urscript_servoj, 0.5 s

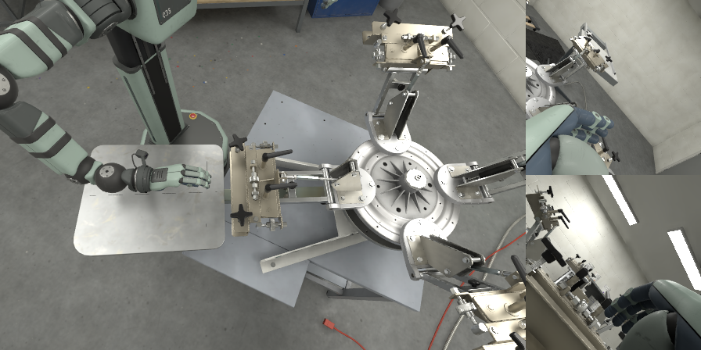R joints 139 71 -21 102 -64 -15 -88, 481 -368 92, 67 41 -62, 52 34 79, 40, tips 13 13 104, 18 66 106, 3 66 105, -10 67 102. L joints 143 50 42 106 -17 -24 44, 498 57 402, -25 -97 6, -92 25 30, 81, tips 13 10 103, 18 -89 104, 3 -89 105, -11 -90 102. Torso joints 780. Camera 686 -550 723, -12 41 -90, 85 51 12
servoj([2.4256, 1.2478, -0.3699, 1.7793, -1.1222, -0.2562, -1.5364]) # right
rq_move(129) # right
set_thumb([0.013, 0.013, 0.104]) # right
set_index([0.018, 0.066, 0.106]) # right
set_middle([0.003, 0.066, 0.105]) # right
set_ring([-0.010, 0.067, 0.102]) # right
servoj([2.4994, 0.8757, 0.7282, 1.8546, -0.2972, -0.4217, 0.7739]) # left
rq_move(0) # left
set_thumb([0.013, 0.010, 0.103]) # left
set_index([0.018, -0.089, 0.104]) # left
set_middle([0.003, -0.089, 0.105]) # left
set_ring([-0.011, -0.090, 0.102]) # left
set_torso([0.780])

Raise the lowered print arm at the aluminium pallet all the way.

servoj([2.1352, 1.3436, -0.0329, 1.7292, -1.0487, -0.2629, -1.5955]) # right
rq_move(127) # right
set_thumb([0.013, 0.013, 0.105]) # right
